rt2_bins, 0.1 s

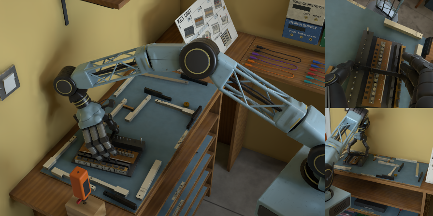R 739 311 75, -49 -15 -86, -54 83 16, 120, tips 0 -76 175, 30 67 178, 0 67 178, -30 72 178. Camera -124 1021 1223, 49 -57 -67, -76 -65 0

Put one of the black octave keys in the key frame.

0 128 128 127 129 128 128 59 128 128 128 128 128 128 128 128 128 128 128 128
